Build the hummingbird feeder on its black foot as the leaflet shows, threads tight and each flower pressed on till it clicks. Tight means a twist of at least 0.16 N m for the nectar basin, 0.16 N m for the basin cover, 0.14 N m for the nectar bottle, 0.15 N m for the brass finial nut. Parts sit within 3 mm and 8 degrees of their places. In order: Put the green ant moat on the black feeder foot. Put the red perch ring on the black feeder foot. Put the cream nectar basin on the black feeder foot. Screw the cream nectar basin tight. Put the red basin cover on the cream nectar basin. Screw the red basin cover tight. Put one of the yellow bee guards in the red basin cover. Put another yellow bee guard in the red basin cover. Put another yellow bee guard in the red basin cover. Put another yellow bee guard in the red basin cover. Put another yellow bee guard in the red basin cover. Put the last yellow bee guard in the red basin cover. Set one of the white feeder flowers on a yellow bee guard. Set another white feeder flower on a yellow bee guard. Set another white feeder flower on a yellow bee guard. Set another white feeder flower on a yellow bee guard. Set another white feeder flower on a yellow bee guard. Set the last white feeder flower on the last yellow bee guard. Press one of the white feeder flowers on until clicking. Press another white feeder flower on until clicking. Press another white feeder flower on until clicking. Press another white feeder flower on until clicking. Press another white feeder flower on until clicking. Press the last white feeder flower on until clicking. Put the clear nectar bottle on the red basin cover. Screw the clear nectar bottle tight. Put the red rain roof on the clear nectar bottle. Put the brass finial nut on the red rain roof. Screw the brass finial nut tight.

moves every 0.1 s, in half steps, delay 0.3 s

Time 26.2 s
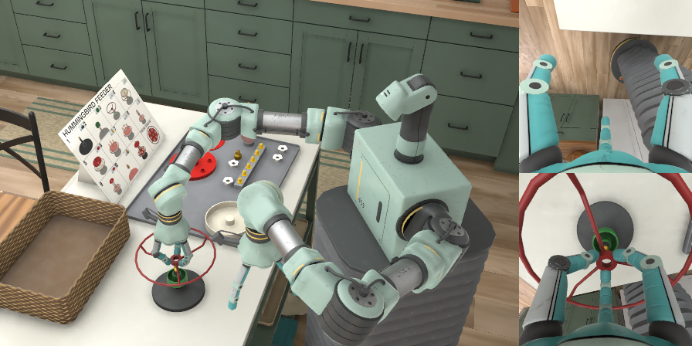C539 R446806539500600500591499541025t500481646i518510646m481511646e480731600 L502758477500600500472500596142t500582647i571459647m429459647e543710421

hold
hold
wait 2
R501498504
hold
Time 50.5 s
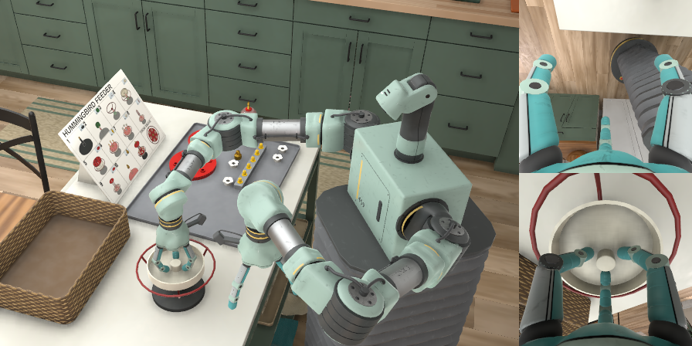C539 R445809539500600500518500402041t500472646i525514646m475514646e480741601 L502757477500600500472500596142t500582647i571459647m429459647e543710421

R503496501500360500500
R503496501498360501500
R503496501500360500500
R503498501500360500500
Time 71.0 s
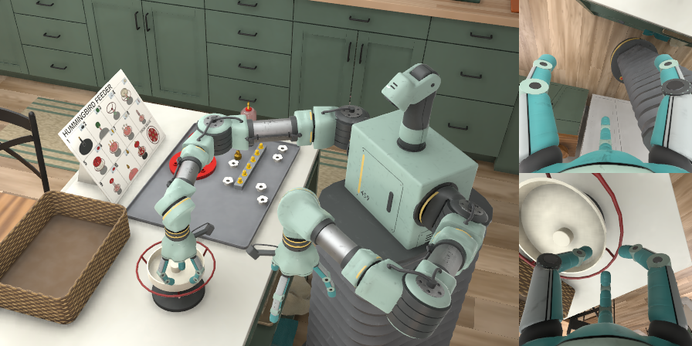C539 R452800520500600500510500400045t500470646i527515647m474515646e473736588 L521758472500600500453500588142t500582647i571459647m429459647e572710425

R499450545500492500500t500495500
R498452584500482500500
R494470624500472500500
R493494651500464500500
R492514665500460500500
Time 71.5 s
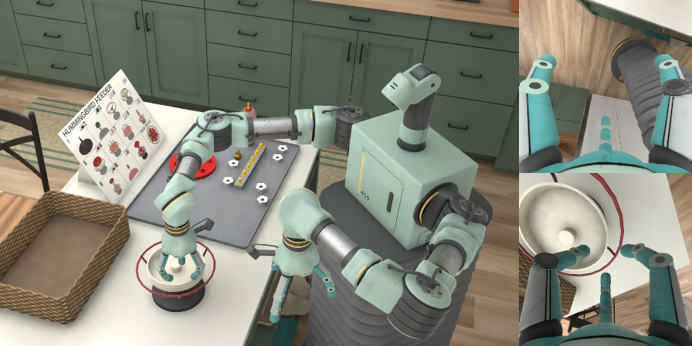C539 R452796522500600500511500401053t500465646i530517647m470518647e473733590 L521758472500600500453500588142t500582647i571459647m429459647e572710425

R493524668500458500500
R492528667502458499500
R494530666502460499500
R494530664502460499500
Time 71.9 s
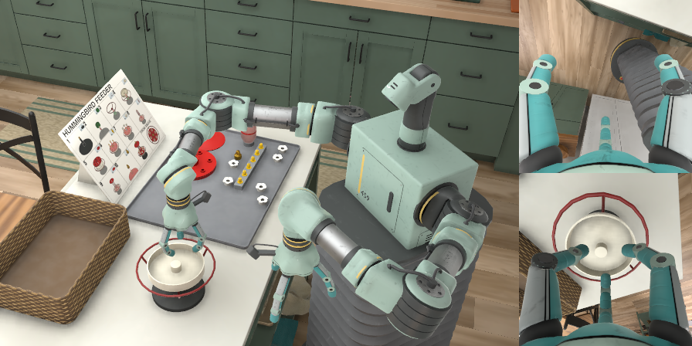C539 R451794544499600499528500404056t500464646i531518647m469518647e474731612 L521757472500600500453500588142t500582647i571459647m429459647e572710425

R494530666500458500500
R494528666500458500500
R494528666500458500500
R494528664502458499500
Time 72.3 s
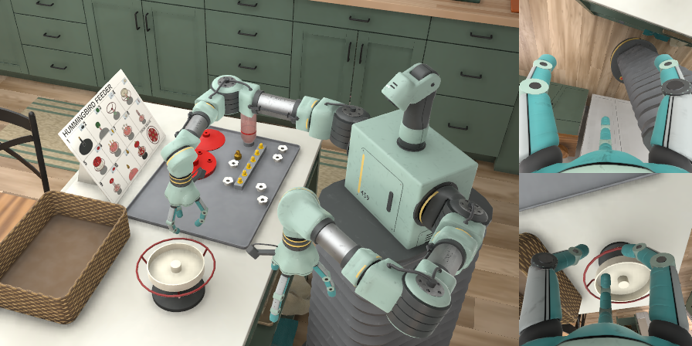C539 R449799572500600500550500413056t500464646i531518647m469518647e481733635 L521757472500600500453500588142t500582647i571459647m429459647e572710425

R494530664502458499500
R492530665502458499500
R492530667501458502500
R492528667501458502500
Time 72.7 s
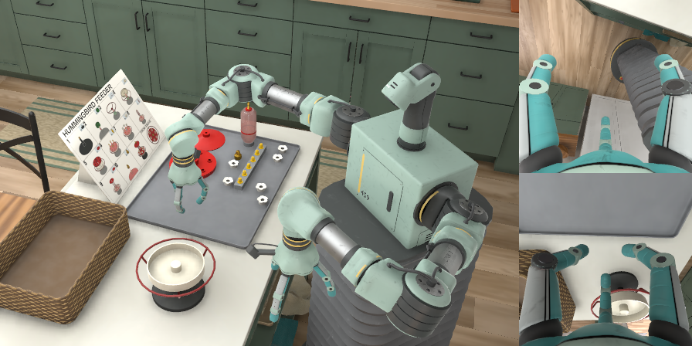C539 R448804599500600499569499428056t500464646i531518647m469518647e492735654 L521757472500600500453500588142t500582647i571459647m429459647e572710425

R494528666501458502500
R494528666501458502500
R494528666503458501500
R494528664502456499500
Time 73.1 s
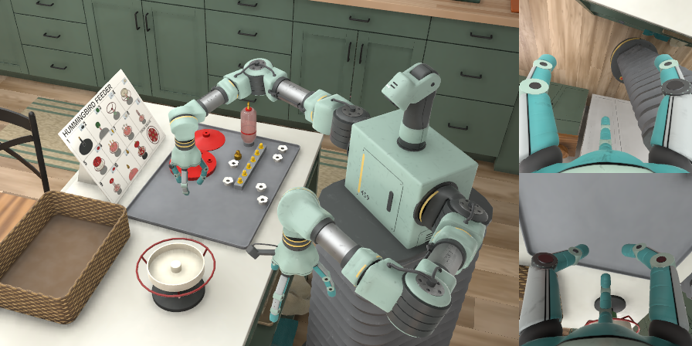C539 R446810627500600499584499446056t500464646i531518647m469518647e504736666 L521757472500600500453500588142t500582647i571459647m429459647e572710425

R493528662502458499500
R495526655501460502500
R494526641501464502500
R498526605501472502500
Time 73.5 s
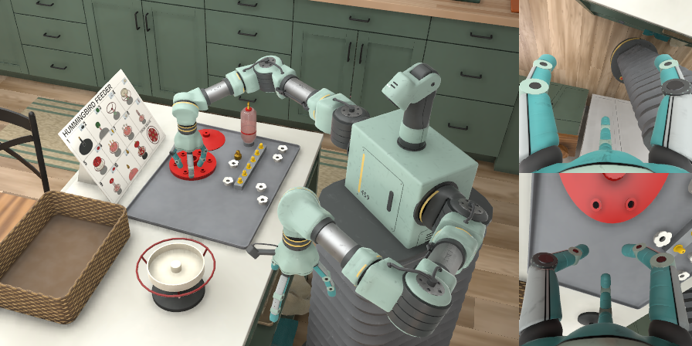C539 R445815654500600500595500468056t500464646i531518647m469518647e511738672 L521757472500600500453500588142t500582647i571459647m429459647e572710425

R499524566503482501500
R501516532
hold
hold
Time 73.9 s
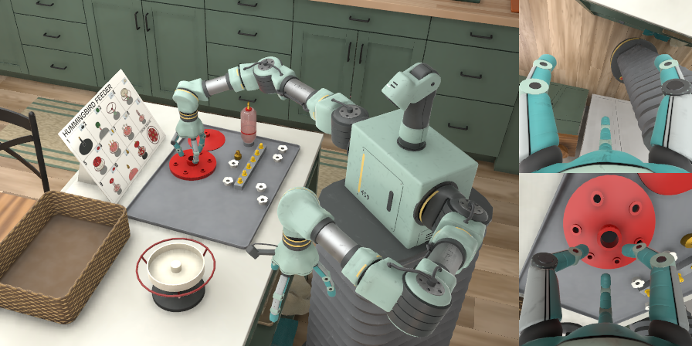C539 R443820678500600499599499488056t500464646i531518647m469518647e510739671 L521757472500600500453500588142t500582647i571459647m429459647e572710425

hold
hold
hold
R503496497
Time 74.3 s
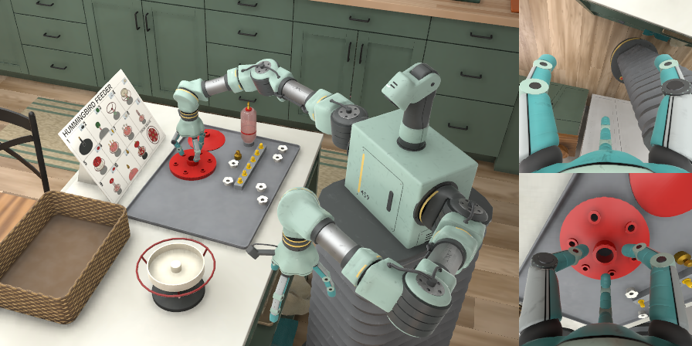C539 R443823682500600500600500492056t500464646i531518647m469518647e509740670 L521757472500600500453500588142t500582647i571459647m429459647e572710425

R504496494
hold
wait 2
R502500499
R502508499
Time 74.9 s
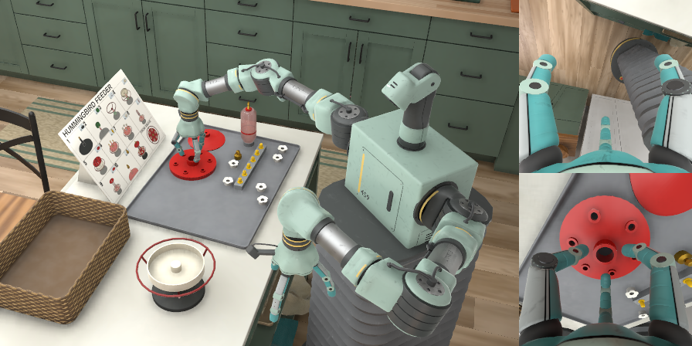C539 R443823681500600500600500491056t500464646i531518647m469518647e509740670 L521757472500600500453500588142t500582647i571459647m429459647e572710425

R500520500
R502528499
R502528499
R502520499
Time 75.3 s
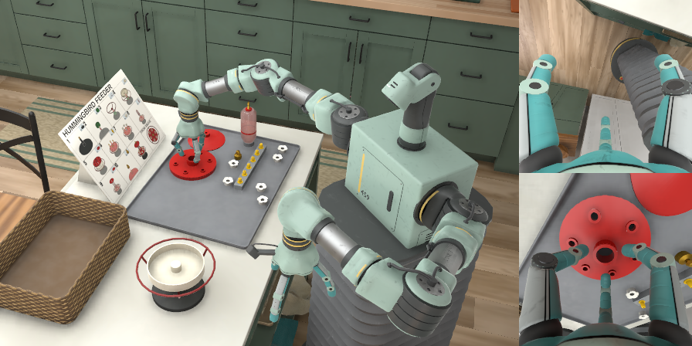C539 R443824681500600500600500491056t500464646i531518647m469518647e509740670 L521757472500600500453500588142t500582647i571459647m429459647e572710425

R502510499
R504502499
hold
hold
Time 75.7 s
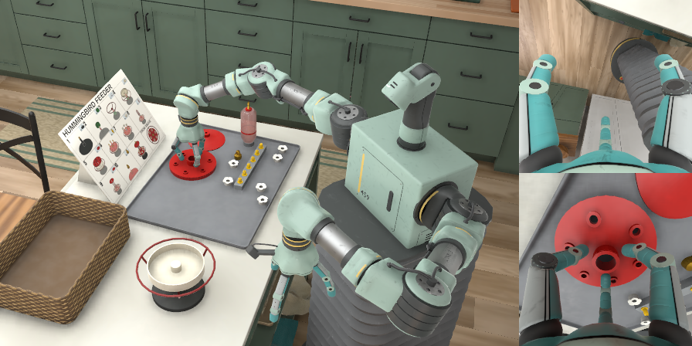C539 R443829681500600500600500491056t500464646i531518647m469518647e507742669 L521757472500600500453500588142t500582647i571459647m429459647e572710425

hold
Rt500504500i496498500m503498500
Rt500511500i490495500m510494500
Rt500504499i494497498m505497499
Rt500501500i497499500m502499500
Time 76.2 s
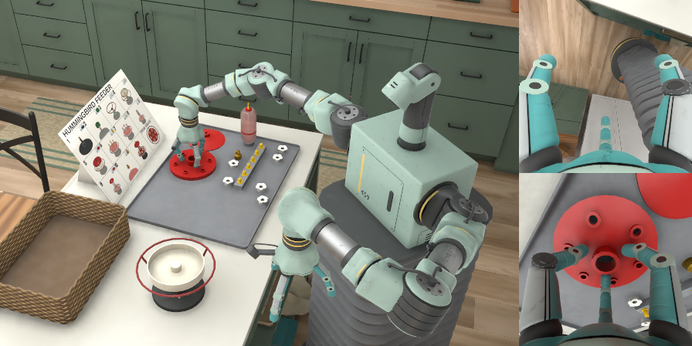C539 R443829681500600500600500491056t500464646i531518647m469518647e507742668 L521757472500600500453500588142t500582647i571459647m429459647e572710425

Rt500502500i499499500m502499500
Rt500508499i492495498m508495498
Rt500514496i483490493m516490493
Rt500500501i501500500m499500500
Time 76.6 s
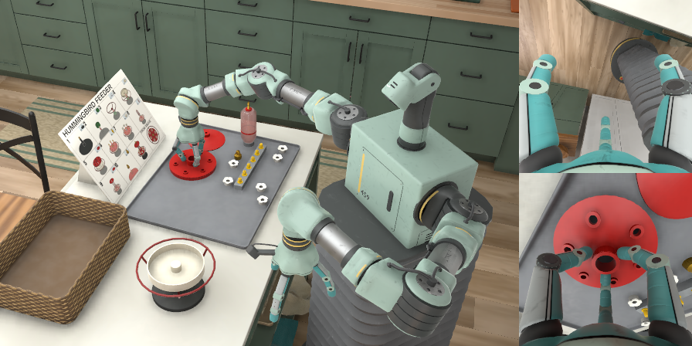C539 R443829681500600500600500491043t500470646i524514646m475515646e507742668 L521757472500600500453500588142t500582647i571459647m429459647e572710425

Rt500504499i493496498m507496498
Rt500511496i486492494m514492494
R504494499t500516493i479488490m521489490
R503482497i480489490
R504466492498496501500
R502452471498482501500
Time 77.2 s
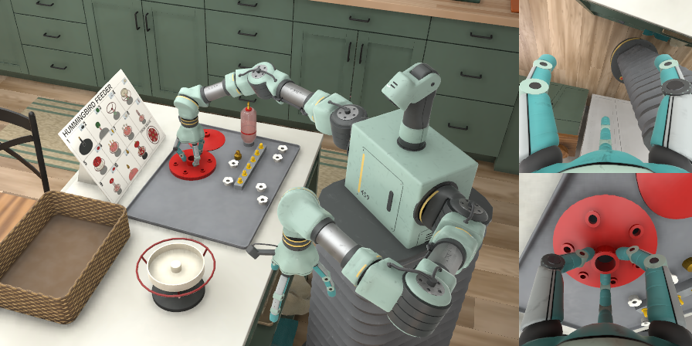C539 R443829681500600500600500491036t500474646i522513646m477513646e507742669 L521757472500600500453500588142t500582647i571459647m429459647e572710425

R503446444498464501500
R504446407500440500500
R506448383500422500500
R506448364500406500500
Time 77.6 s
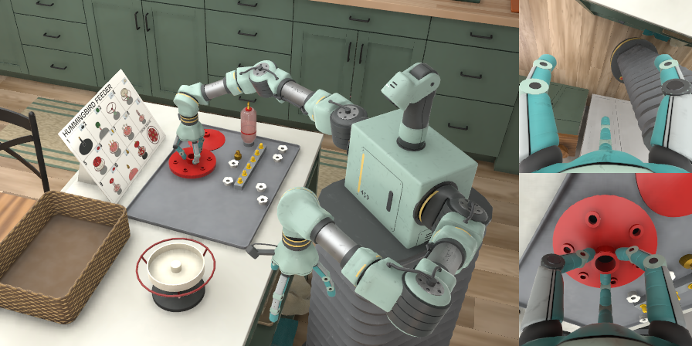C539 R443825680500600500600500494035t500475646i522512646m478513646e509740670 L521757472500600500453500588142t500582647i571459647m429459647e572710425

R506448357500400500500
R506448353500396500500
R506448351500396500500
R506448351500394500500
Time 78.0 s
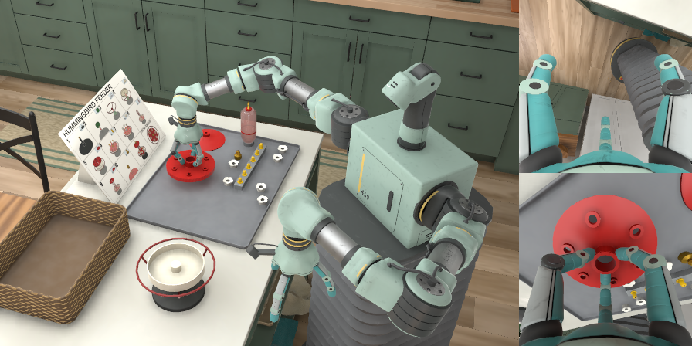C539 R443818663500600500595500533035t500475646i522512646m478513646e511738672 L521757472500600500453500588142t500582647i571459647m429459647e572710425

R506448351500394500500
R506448351500396500500e443484448 Le496502501
R506450351500396500500e438480442
R507448350500396500500e435476432
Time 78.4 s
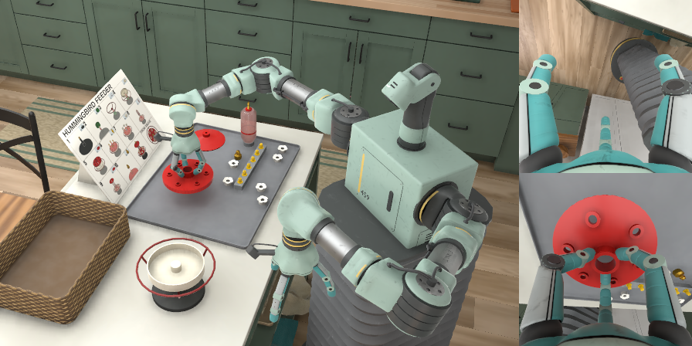C539 R444810639500600500560500580035t500475646i522512646m478513646e507737669 L521757472500600500453500588142t500582647i571459647m429459647e572710425

R508450352499394498500e432476423
R508448352499394498500e434470418
R506450353499396498500
R506448351498396501500
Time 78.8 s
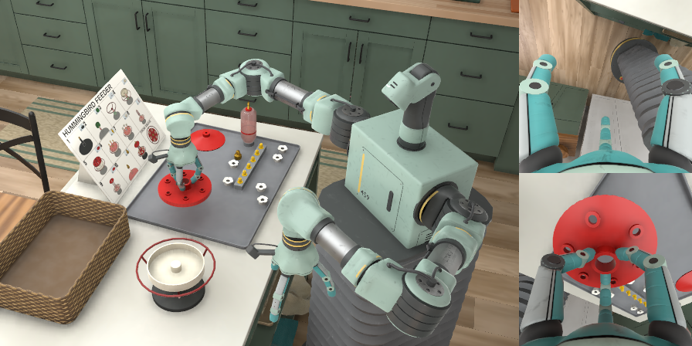C539 R444802615499600500504500600035t500475646i522512646m478513646e498735660 L521757472500600500453500588142t500582647i571459647m429459647e572710425

R506448351498396501500
R507448350498394501500
R508448352500394500500
R508450352500394500500
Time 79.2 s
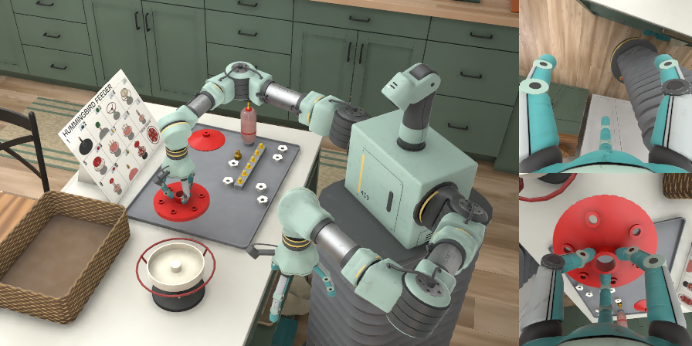C539 R444794591500600500447500585035t500475646i522512646m478513646e487730647 L521758472500600500453500588142t500582647i571459647m429459647e572710425

R506452353500396500500
R508474357498402501500
R507502366498414501500
R507550395498440501500
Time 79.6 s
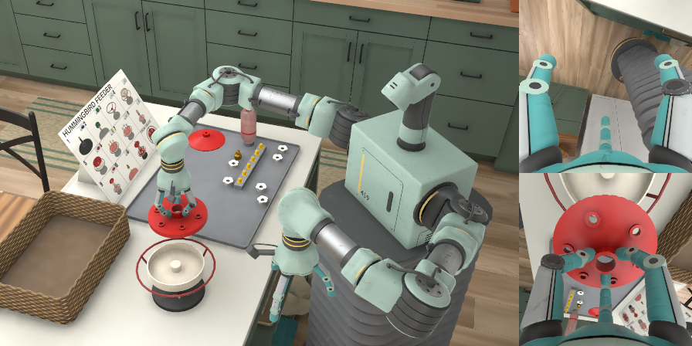C539 R445786566500600500408500539035t500475646i522512646m478513646e479723628 L521757472500600500453500588142t500582647i571459647m429459647e572710425

R504584428
R504588464498488501500
R503568486
R503536497
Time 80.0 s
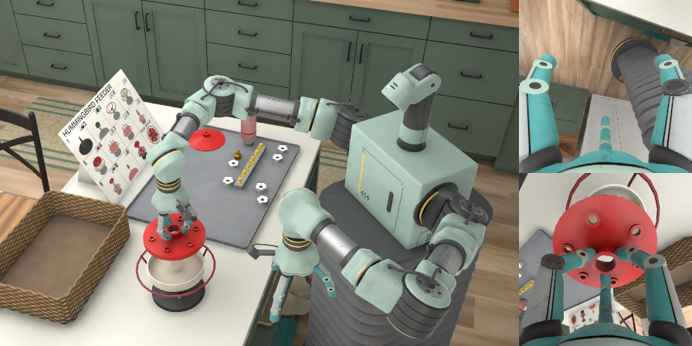C539 R445786544500600500401500490035t500475646i522512646m478513646e474721608 L521757472500600500453500588142t500582647i571459647m429459647e572710425

R502514499501500502500
hold
hold
R503496501
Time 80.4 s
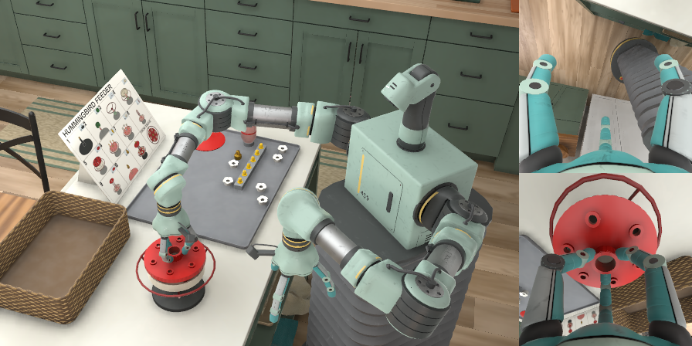C539 R446798539501600499401500484035t500475646i522512646m478513646e473728604 L521758472500600500453500588142t500582647i571459647m429459647e572710425

hold
R503500501
R503506501498500501500
R504514501
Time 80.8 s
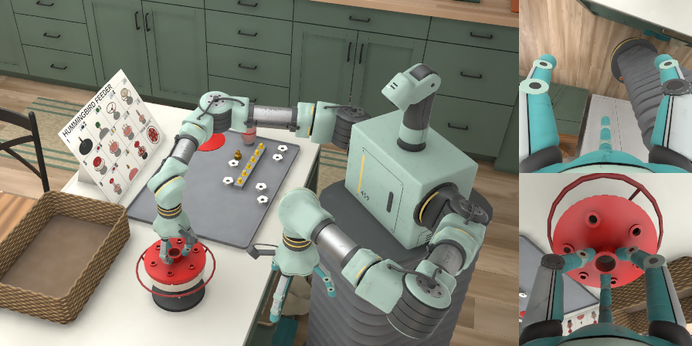C539 R445799539500600500401500484035t500475646i522512646m478513646e473728603 L521757472500600500453500588142t500582647i571459647m429459647e572710425

R504516501
R503514501
R503508501
hold
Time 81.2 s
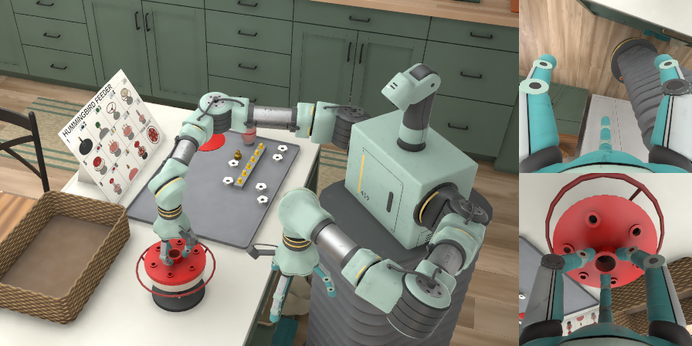C539 R446801539500600499401500484035t500475646i522512646m478513646e473729604 L521757472500600500453500588142t500582647i571459647m429459647e572710425

hold
R503500501500546500500
R503500501500590500500
R501500502500628500500
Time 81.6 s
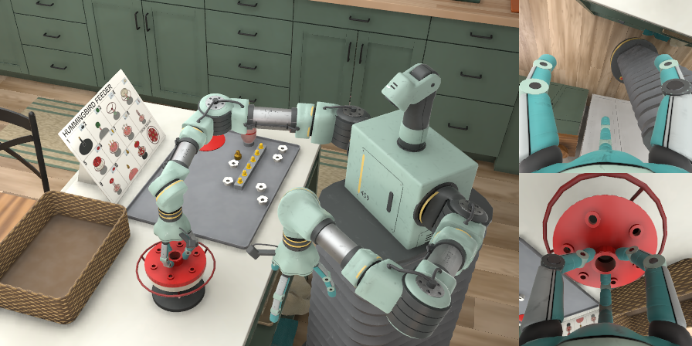C539 R446802539500600499401499484035t500475646i522512646m478513646e473730604 L521757472500600500453500588142t500582647i571459647m429459647e572710425

R501500502500640500500
R501500502500644500500
R501500502500644500500
R501500502500644500500e500530494 Le496502501
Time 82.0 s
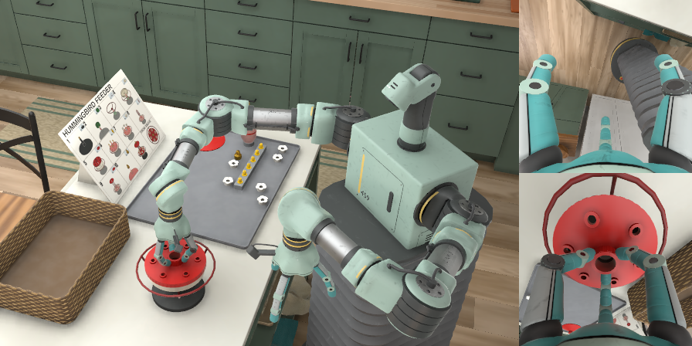C539 R445802539499600499405500532035t500475646i522512646m478513646e473732604 L521757472500600500453500588142t500582647i571459647m429459647e572710425

R501500502500646500500i480491490m518488491
R501500502500646500500
R501500502500646500500
R501500502500644500500
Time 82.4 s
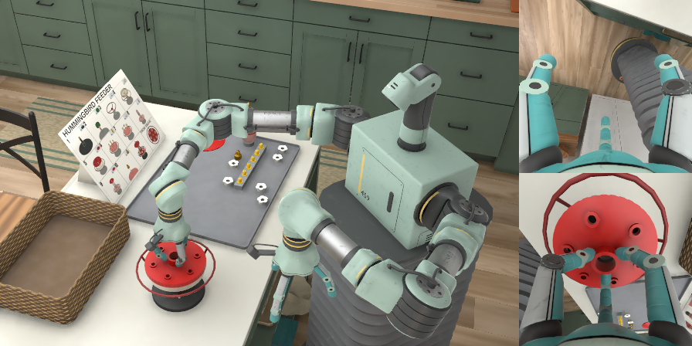C539 R445803539499600500458500591035t500475646i522512646m478513646e473735604 L521757472500600500453500588142t500582647i571459647m429459647e572710425

R501500504500644500500
R501500504500644500500
R501500504500644500500
R501500504502644499500e503536490
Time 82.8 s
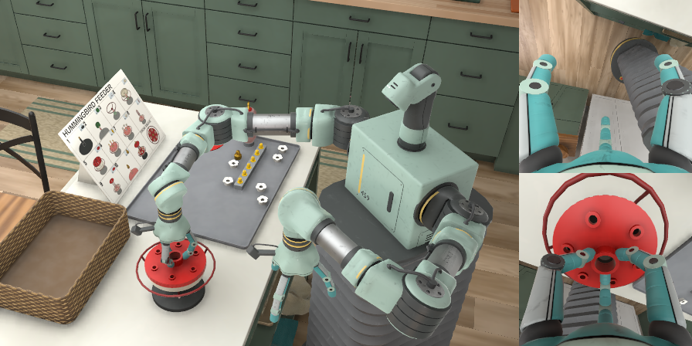C539 R445803539500600500538500593035t500475646i521513646m477513646e473739604 L521757472500600500453500588142t500582647i571459647m429459647e572710425

R501500504502644499500i482489491m520490491
R503500503500644500500
R503500503500644500500
R503500503500644500500
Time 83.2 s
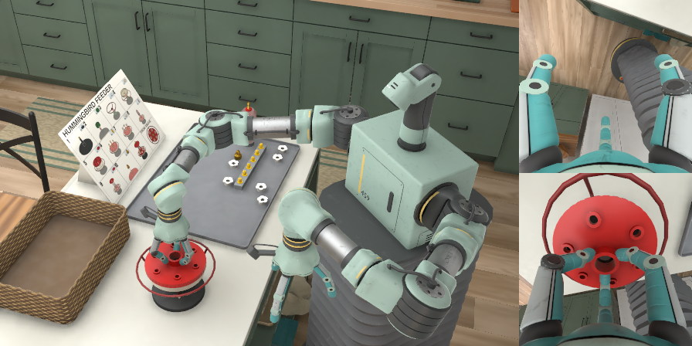C539 R445803539500600500593499536035t500475646i521513646m477513646e473743604 L521757472500600500453500588142t500582647i571459647m429459647e572710425

R503500503500644500500
R503500503500644500500
R503500503500644500500e502520493
R503500501500644500500e502512493
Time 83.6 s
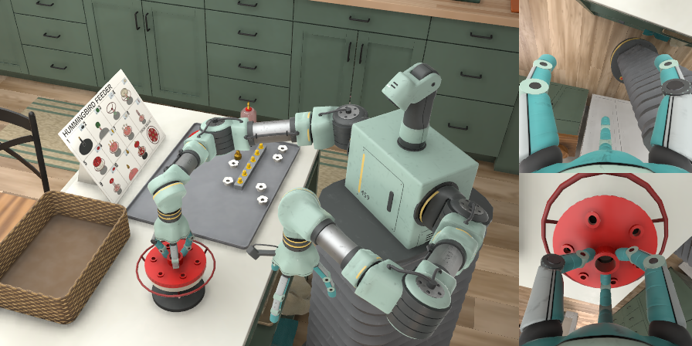C539 R445803539501600500590499457035t500475646i521513646m477513646e474749604 L521758472500600500453500588142t500582647i571459647m429459647e572710425

R503500501499638498500e500506494
R503500501499600498500
hold
R503500503502520499500
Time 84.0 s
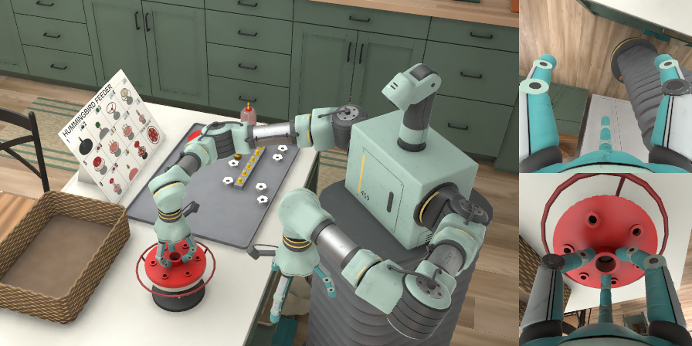C539 R446803539500600499530499405035t500475645i522513646m478514646e474752604 L521758472500600500453500588142t500582647i571459647m429459647e572710425

hold
Ri480490490
hold
Rt500507498i490495496m510494496
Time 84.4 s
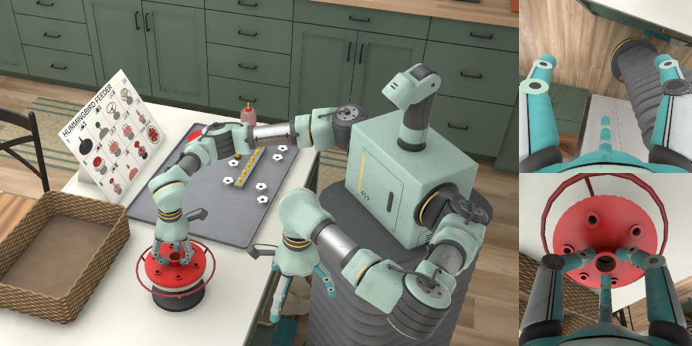C539 R446803539501600499496499400035t500475645i522513646m478514646e474753604 L521757472500600500453500588142t500582647i571459647m429459647e572710425

R503498501t500499500i500499500m501500500
Rt500498500i501500500m499501500
R503496501t500497500i502501500m498501500
R503496501500492500500t500497500i503501500m497501500
R500496500501482502500t500493500i507504500m494503500
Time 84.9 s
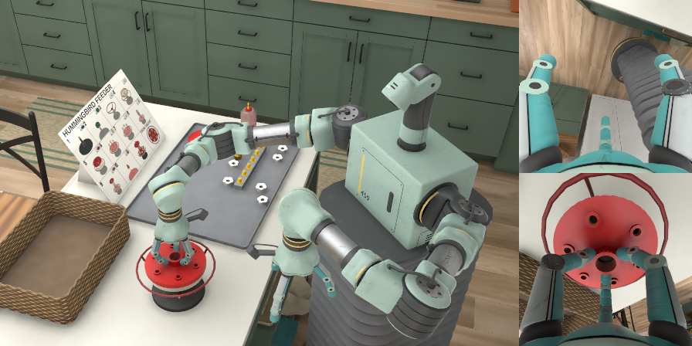C539 R446803539501600499496499400037t500474646i523514646m477515646e474753604 L521757472500600500453500588142t500582647i571459647m429459647e572710425

R500496500501454502500m494503500
R502496499501418502500t500495501
R502496499500386500500t500497501m498501500
R503496501498368501500
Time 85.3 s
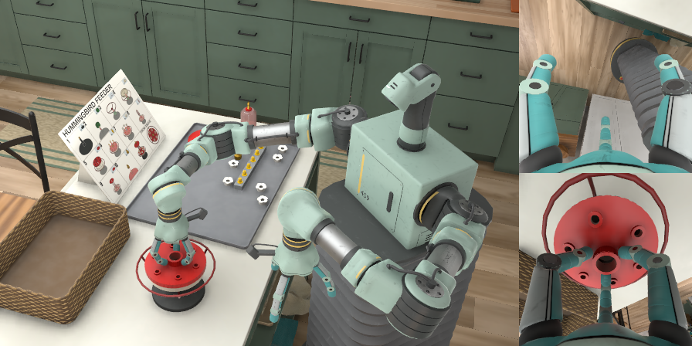C539 R445803539501600500501500400047t500469646i527516646m473517646e474752604 L521757472500600500453500588142t500582647i571459647m429459647e572710425

R503498501498360501500
R503498501498358501500
R503498501500358500500
R502496499500360500500
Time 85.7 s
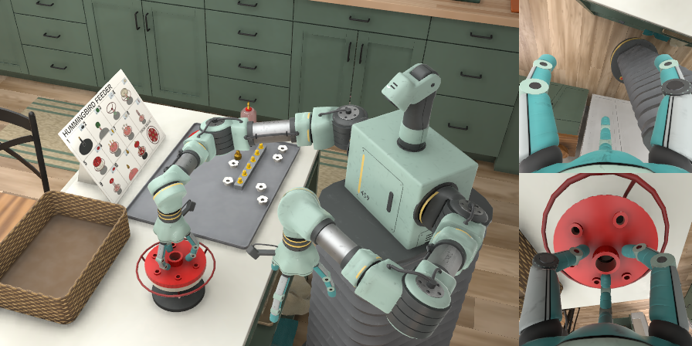C539 R445803539500600500559500420054t500465647i530518646m470518646e474749604 L521757472500600500453500588142t500582647i571459647m429459647e572710425

R502496499500360500500
R502496499500360500500
R503496501498358501500
R503496501498358501500
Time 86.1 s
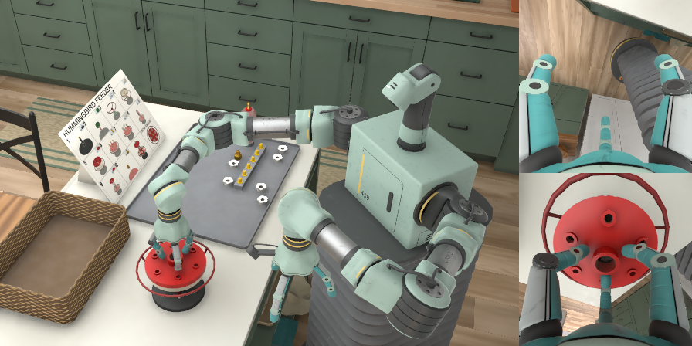C539 R445803539500600500599500487055t500465647i530518646m470518646e473744604 L521757472500600500453500588142t500582647i571459647m429459647e572710425

R503496501498358501500
R503496501501360502500
R503498501501360502500
R503498501500360500500
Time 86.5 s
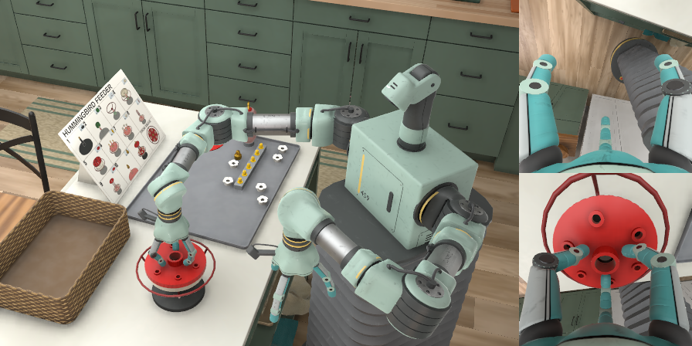C539 R445803539500600500578500562055t500465647i530518646m470518646e473739604 L521757472500600500453500588142t500582647i571459647m429459647e572710425

R503498501500360500500
R503496501500358500500
R503496501500358500500
R503496501500358500500
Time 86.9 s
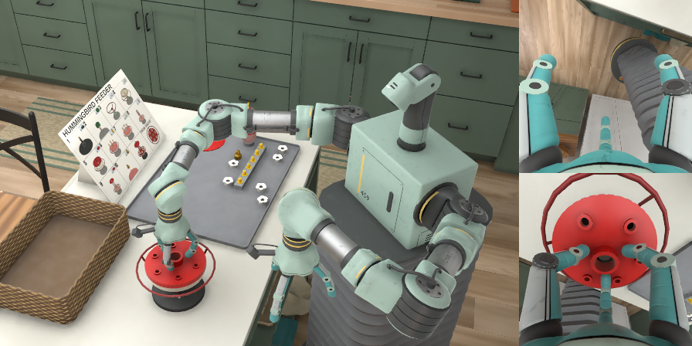C539 R445803539500600500510500599055t500465647i530518646m470518646e473735604 L521757472500600500453500588142t500582647i571459647m429459647e572710425

R503496501500360500500
R503498501500360500500
R502498499500360500500
R502498499500360500500
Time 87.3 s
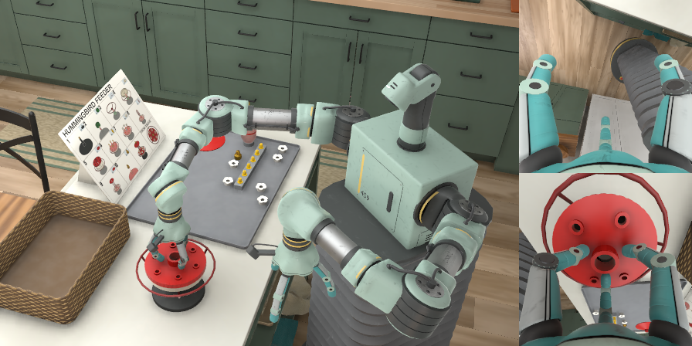C539 R445803539500600500435500576055t500465647i530518646m470518646e473731604 L521757472500600500453500588142t500582647i571459647m429459647e572710425

R503498501500382500500
R503496501500424500500
hold
hold
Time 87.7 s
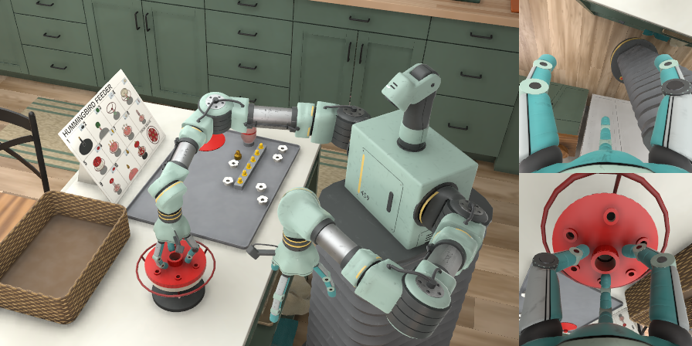C539 R445803539500600500400500508055t500465647i530518646m470518646e473729603 L521757472500600500453500588142t500582647i571459647m429459647e572710425

hold
hold
hold
hold
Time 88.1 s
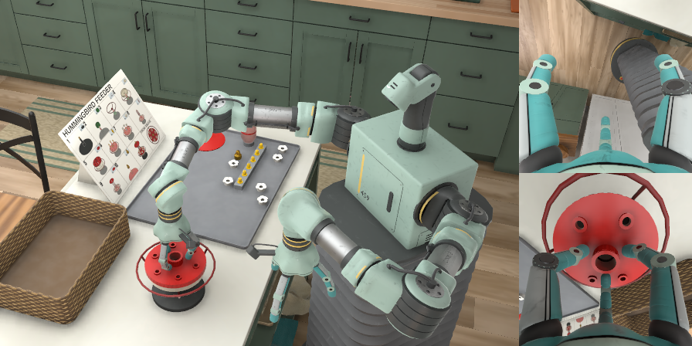C539 R445803539500600500401500484055t500465647i530518646m470518646e473727603 L521757472500600500453500588142t500582647i571459647m429459647e572710425

hold
R503498501
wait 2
Rt500508500i493496500m506496500
Rt500502500i498499500m502498500
Rt500507498i491495498m509494498
Rt500505500i496497500m504498500
Rt500504500
Rt500498501i502501501m502499501
Rt500502499i497498499m502498499
